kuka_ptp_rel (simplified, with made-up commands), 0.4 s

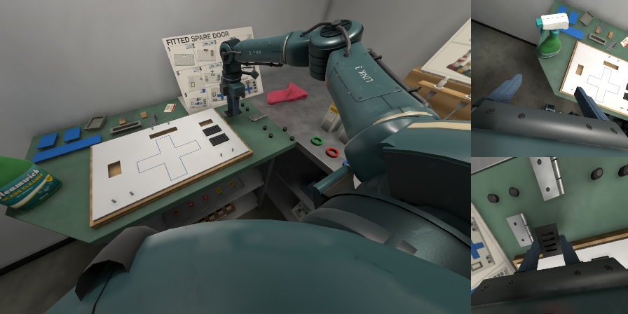R joints 102 36 -118 58 -70 78 -69, 593 -328 47, -1 0 -100, -100 6 1, 39. L joints 140 68 -99 119 -80 99 -122, 396 301 310, 46 7 -88, 14 -99 -1, 105. Torso joints 305. Base. Head -31 49. Camera 96 -41 417, 56 -34 -76, -52 -86 0

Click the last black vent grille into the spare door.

R: PTP_REL {A1 0.98, A2 -9.22, A3 1.40, A4 -3.18, A5 2.11, A6 2.21, A7 3.43}
R: GRIP(25.8)
L: PTP_REL {A1 0.01, A2 -0.11, A3 0.01, A4 -0.01, A5 0.02, A6 0.01, A7 0.08}
